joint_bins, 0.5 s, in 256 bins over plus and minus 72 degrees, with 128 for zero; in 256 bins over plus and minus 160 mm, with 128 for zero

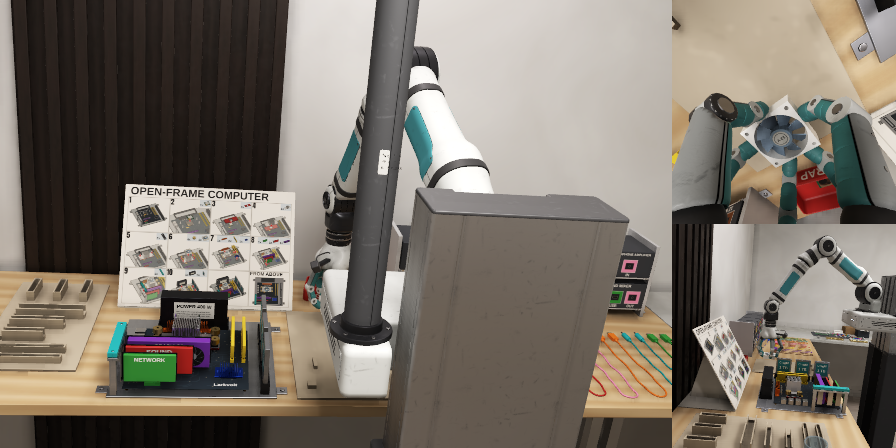R joints -13 49 99 0 34 13, 581 126 67, -3 0 -100, 100 0 -3, 54, tips 0 -39 146, 34 -11 146, 14 30 144, -13 30 144, -35 -11 146. Torso joints 753. Base. Camera -950 377 805, 93 -15 -33, -12 -99 9

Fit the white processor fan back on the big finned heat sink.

119 111 133 128 140 137 62 128 128 128 128 128 128 128 128 128 128 128 128 128 128 128 128 128 128 128
